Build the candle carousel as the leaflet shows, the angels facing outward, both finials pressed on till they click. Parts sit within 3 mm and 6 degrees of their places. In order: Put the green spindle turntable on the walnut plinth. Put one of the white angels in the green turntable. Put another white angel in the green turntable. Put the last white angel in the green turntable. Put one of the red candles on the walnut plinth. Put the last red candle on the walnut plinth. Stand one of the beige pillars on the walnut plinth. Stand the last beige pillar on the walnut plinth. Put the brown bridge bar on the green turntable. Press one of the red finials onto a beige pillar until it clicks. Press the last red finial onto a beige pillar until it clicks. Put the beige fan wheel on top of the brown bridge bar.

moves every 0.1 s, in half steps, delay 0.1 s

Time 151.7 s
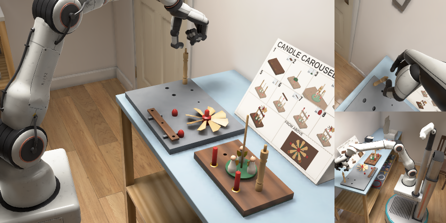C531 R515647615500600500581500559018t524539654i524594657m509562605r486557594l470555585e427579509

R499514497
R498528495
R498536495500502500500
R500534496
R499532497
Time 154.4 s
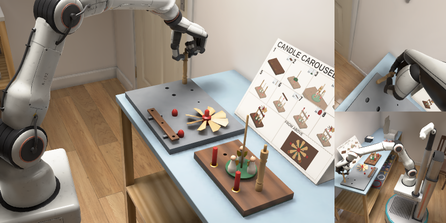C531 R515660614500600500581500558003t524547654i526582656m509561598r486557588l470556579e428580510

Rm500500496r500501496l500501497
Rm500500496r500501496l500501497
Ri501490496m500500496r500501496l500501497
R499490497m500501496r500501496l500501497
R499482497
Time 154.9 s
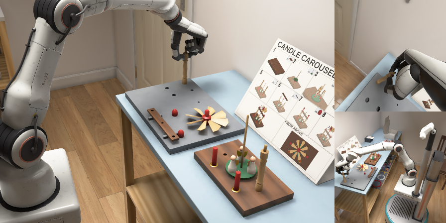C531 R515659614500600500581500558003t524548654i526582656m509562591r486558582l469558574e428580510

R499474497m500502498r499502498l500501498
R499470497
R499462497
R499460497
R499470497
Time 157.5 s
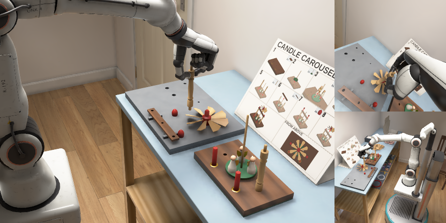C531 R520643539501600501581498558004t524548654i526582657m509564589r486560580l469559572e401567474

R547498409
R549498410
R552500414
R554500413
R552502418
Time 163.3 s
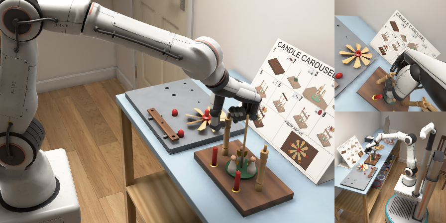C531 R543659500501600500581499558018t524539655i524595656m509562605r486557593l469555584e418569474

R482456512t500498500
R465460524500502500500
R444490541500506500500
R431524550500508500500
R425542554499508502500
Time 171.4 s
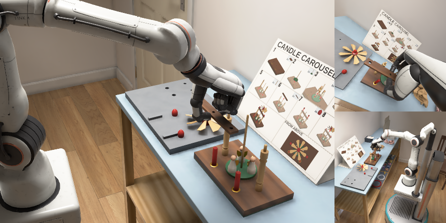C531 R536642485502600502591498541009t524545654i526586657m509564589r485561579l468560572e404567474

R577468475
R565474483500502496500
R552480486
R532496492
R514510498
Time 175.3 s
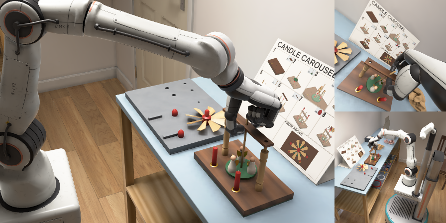C531 R552650480503600500591498542009t525545654i526586657m509564589r485561579l468560572e421570472

R497510501
hold
hold
hold
R498504499
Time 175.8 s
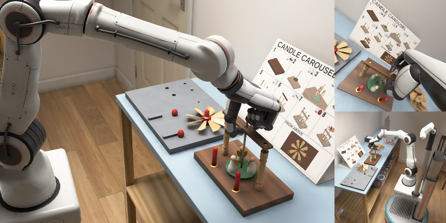C531 R552652480502600500591498542009t525545654i526586657m509564589r485561579l468560572e422570472

R498512499
R498516499
R498512499
R498506499
hold
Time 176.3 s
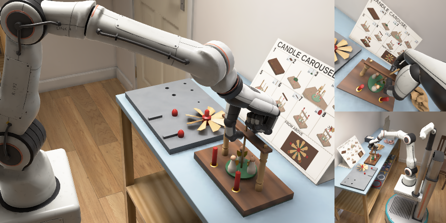C531 R552655480502600500591498542009t525545654i526586657m509564589r485561579l468560572e422570472

hold
Rt501507498i501492496
Rt500502499i500497499
Rt500499500i500501500
Rt500499500
Rt500499500i500502500
Rt500498500i500502500
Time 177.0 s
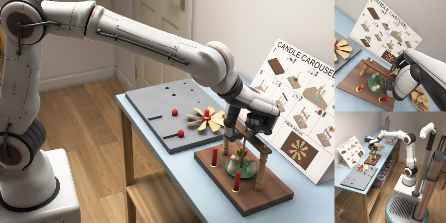C531 R552655480503600500591498542012t525543655i525588657m509564589r485561579l468560572e422570472

Rt499494500i499507500m500499502r500499502l500499502
Rm500499508r500500505
Rt500497500i499504499m500497511r500499506l501497507
Rm500498510r500499504l502496506
Rm500500507r501496506l501498507
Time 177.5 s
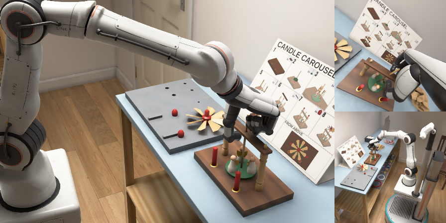C531 R552655480503600500591498542020t524537655i524595656m509561600r486560586l469556578e422570472

Rm500501505r500498507l501500505
Rr500498505
Rr500500503l501500502
Rr500500502
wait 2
R498482499
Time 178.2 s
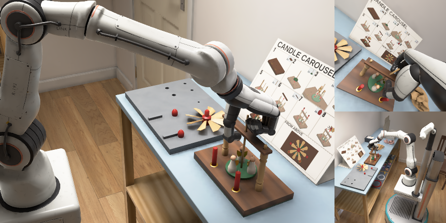C531 R552655480503600500591498542020t524537655i524595656m509562605r486557594l470555584e422570472

R497462501
R496440505500498500500
R488432512500496500500
R468450532500486500500
R451474550499474502500
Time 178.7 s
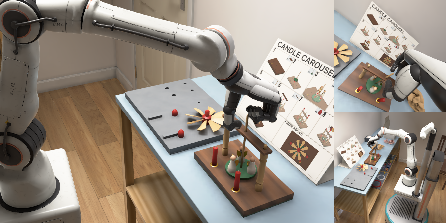C531 R551643482503600500590497544020t524537655i524595656m509562605r486557594l470555584e418569472

R449500556501466503500
R451516550501464503500
R456526544501466503500
R459526543501464503500
R462526542501464503500
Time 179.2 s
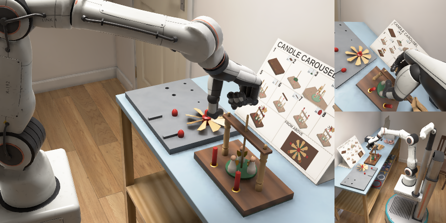C531 R538645496502600500572498570020t524537655i524595656m509562605r486557594l470555584e414568473

R462526540501464503500
R461528539501464503500
R462526542501466503500
R459526543501464503500
R461526539501466503500
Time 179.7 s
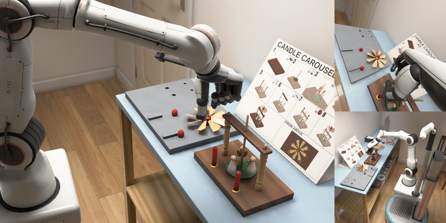C531 R527652507502600500545499590020t524537655i524595656m509562605r486557594l470555584e415568474

R461526539501466503500
R462526540501464503500
R459532543501464503500
R458538545501466503500
R460548541501472503500
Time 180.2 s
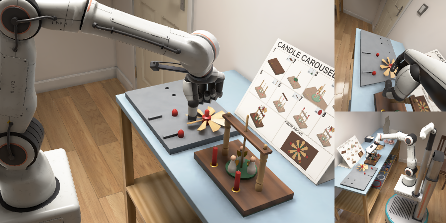C531 R517660519501600500512500599020t524537655i524595656m509562605r486557594l470555584e418569476

R464560536502478501500
R477562522502488501500
R487556510
R496540500
R498528499
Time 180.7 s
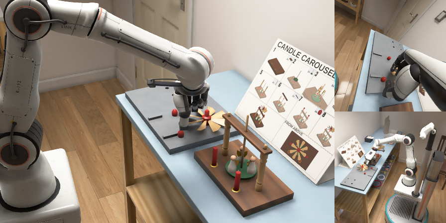C531 R510675525501600500499500600020t524537655i524595656m509562605r486557594l470555584e422570477

R501514498
hold
hold
hold
R496504498
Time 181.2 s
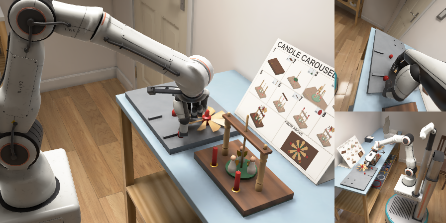C531 R510678525501600501499499600020t524537655i524595656m509562605r486557594l470555584e423570478

R497512497500498500500
R499516497
R499518497
R498516499
R498514499
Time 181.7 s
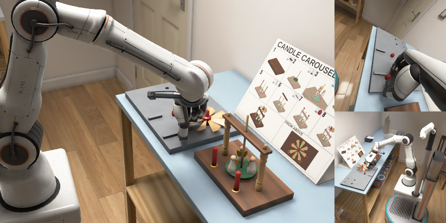C531 R510683525500600501498499600020t524537655i524595656m509562605r486557594l470555584e425571478

R498508499
R498504499
hold
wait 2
Rt500505500i500495500
hold
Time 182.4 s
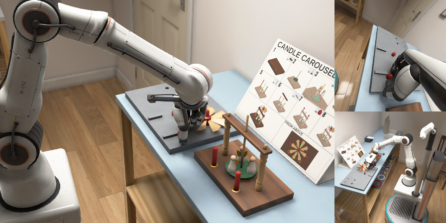C531 R510684525501600501498499600020t524538655i524595656m509562605r486557594l470555584e426571478

Rt500504500i501495500
Rt500502500i501495500
hold
Rt500502500i500495500
Rt500503500i500495500
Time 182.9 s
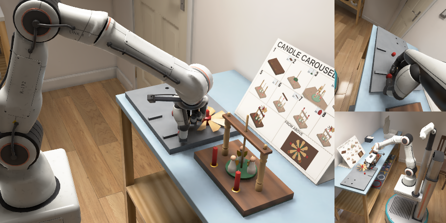C531 R510684525501600501498499600010t525543655i525587656m509562605r486557594l470555584e426571478

Rt500503500i500495500
Rt500504500i501495500
Rt500504500i500498500
Rt500502499i500498499m500500499r500500499
Rt501504497i501495497m500500496r500500496l500501497
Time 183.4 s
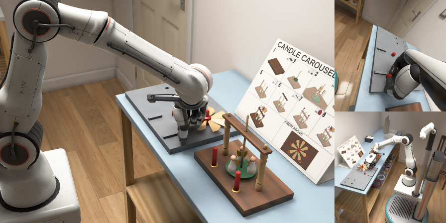C531 R510684525501600501498499600004t525547655i525583657m509562605r486557594l470555584e426571478

Rt501507496i502492495m500499495l501500496
Ri501493496m500500495r500500496l501501496
Rt500508497i501492496m500500495r500500496l501501496
Ri501492497m500500496r500500496
Rt500506498i501494498m500500496r500501496l500501497
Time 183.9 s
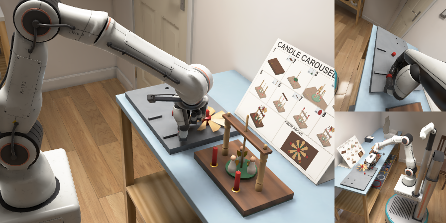C531 R510684525501600501498499600003t525547654i526582656m509562597r486557587l470557578e426571478

Rt500503499i500496499m500500496r500501496l500501497
Rm500500496r500501496l500501497
Rm500501497r499501497
Ri501496498m500502498r499502498l500501499
R499492497
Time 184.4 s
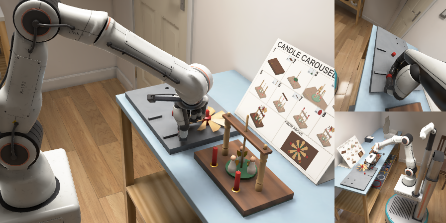C531 R510684525501600501498499600004t525547654i526581657m509563591r486559582l469558574e426571478

R499478497
R500460500
R500452500
R498468499
Rt501505499
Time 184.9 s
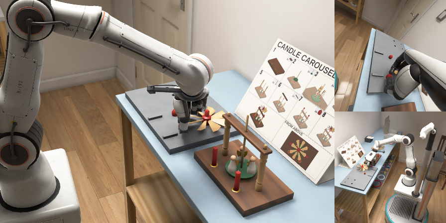C531 R510676525501600501498499600005t524547654i526581657m509564591r486560581l469559574e422570477

Rt501505498i501495497m500500499r500501499l500500499
hold
R498496499t501506498i501494498m500500499r500501498
R499480497t500506498l501500499
R501466492500502500500
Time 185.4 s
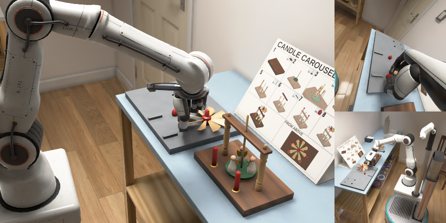C531 R510674525501600501498499600004t525547655i526581657m509564590r486561580l469559573e421570477

R504458471500510500500
R506456448500516500500
R510456428500524500500
R517458413499532502500t501507497i501493496m500500499
R520460410499534502500t501508497i501492496
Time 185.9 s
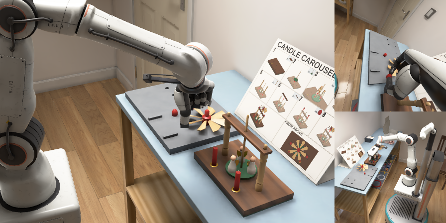C531 R513662510501600501517499599004t525547655i526581657m509564589r486561579l469559572e414568474

R526460413500532500500t501509497
R531460415497532501500i502491495
R538456416497534501500t501509496
R546456422497534501500
R554458428498532499500
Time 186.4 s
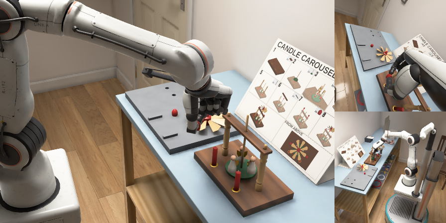C531 R523651487500600502547499588004t525547655i526581657m509564589r486561579l469559572e412568472

R563458434496532498500
R569456439496534498500
R575454446498534499500
R579458452498534499500
R584460459496534498500
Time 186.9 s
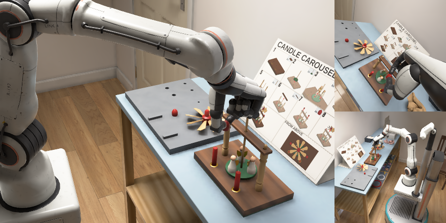C531 R542639471499600501572500569004t525547655i526581657m509564589r486560579l469559572e422570468

R584466463497532497500
R581482466497526497500
R574502472499522497500
R549528484
R522544495498504495500
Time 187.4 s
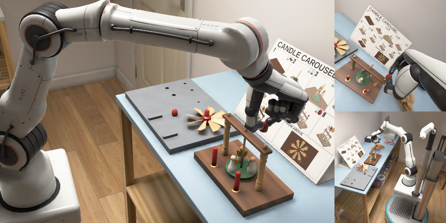C531 R561637462498600501585501552004t525547655i526581657m509564589r486561579l469559572e436575465

R504540500
R498528504
R498516504
Rt501506498i501493497
Rt501504498i500495497
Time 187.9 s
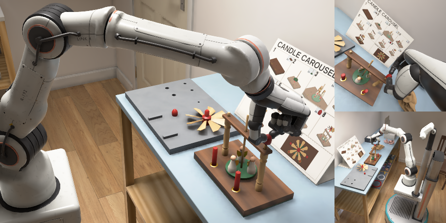C531 R562644462500600500586500552004t525547655i526581657m509564589r486561579l469559572e436575465

Rm500500501r500500501l500500501
Rm500500502
R496500498i501496498l501500501
R496504498
R496504500
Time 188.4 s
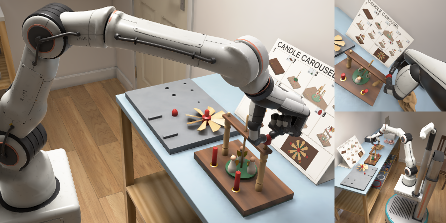C531 R562645462501600500586499552004t525547655i526581657m509564591r486560581l469559573e435575465

R497504501
R497504501
R497506501
R497506501
R498506499
